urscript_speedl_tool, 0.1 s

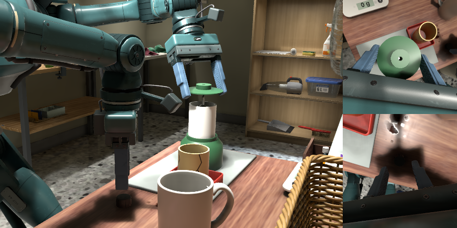R -79 262 606, 0 100 0, 8 0 -100, 48. L 71 143 782, 24 87 -43, -88 1 -48, 80. Camera 318, 0 24 97, 100 -2 0

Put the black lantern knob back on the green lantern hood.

speedl(in_tool([0.001, 0.001, 0.007, 0.00, 0.00, 0.00]), a=5) # right
rq_move(145) # right
speedl(in_tool([0.000, 0.000, 0.000, 0.00, 0.00, 0.00]), a=5) # left
rq_move(79) # left
